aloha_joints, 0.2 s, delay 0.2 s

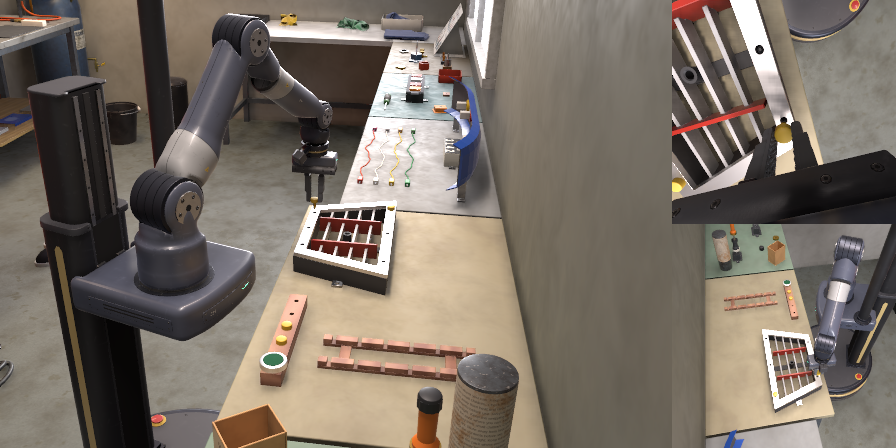R joints -80 45 80 0 55 -27, 146 488 881, 0 0 -100, -96 -28 0, 20. Torso joints 486. Camera 864 -978 1579, -37 82 -43, 91 42 2
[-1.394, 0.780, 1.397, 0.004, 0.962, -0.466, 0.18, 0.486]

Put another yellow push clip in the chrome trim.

[-1.396, 0.803, 1.413, -0.002, 0.916, -0.461, 0.00, 0.486]
